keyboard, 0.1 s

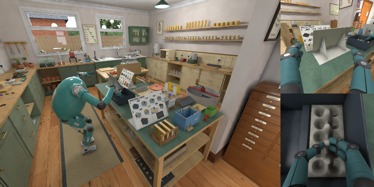R -235 732 1392, 44 84 32, 62 -2 -78, 9, tips 0 -14 145, 12 12 147, -12 12 147. L -808 552 1934, 100 7 4, 3 6 -100, 126, tips 0 75 145, 12 -74 147, -12 -74 147. Base. Camera 792, 0 43 90, 100 1 0

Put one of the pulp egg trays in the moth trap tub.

R> d1 f3 x9
